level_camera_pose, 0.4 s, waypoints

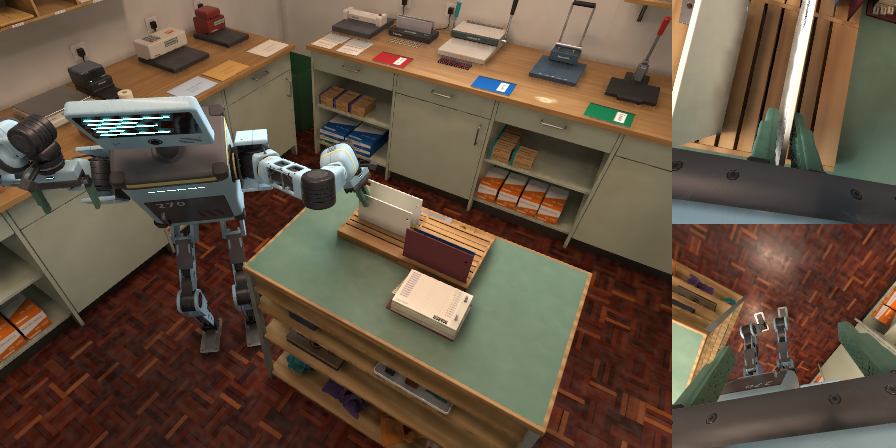R -672 731 839, 0 100 0, -99 0 -15, 110. L 110 1041 1210, 42 87 -27, -55 0 -84, 14. Base. Camera 1166, 0 69 72, 100 0 0
R332683460500600500401500485110 L527760553542587473445500416014 B500500500

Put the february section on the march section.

L527760553542587473446500416000
